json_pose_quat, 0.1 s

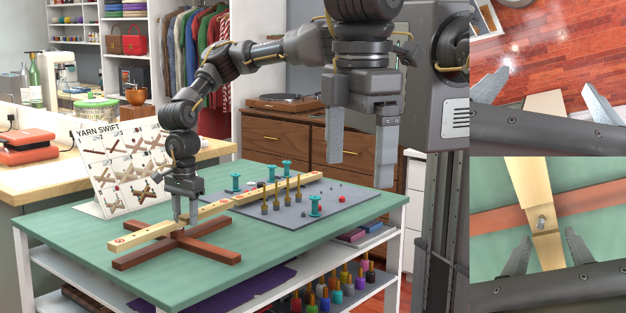R 445 -434 64, 0 0 -100, 55 -84 0, 51. L 401 410 421, 0 0 -100, 0 100 0, 110. Base. Camera 744 1009 600, -29 -93 -24, -95 30 -1
{"right": {"position": [0.445, -0.434, 0.064], "rotation": [0.000, 0.959, 0.285, 0.002], "gripper": 0.051}, "left": {"position": [0.401, 0.410, 0.421], "rotation": [0.000, -0.001, 1.000, 0.000], "gripper": 0.110}, "base": [0.000, 0.000, 0.000]}

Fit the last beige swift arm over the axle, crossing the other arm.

{"right": {"position": [0.445, -0.433, 0.068]}}
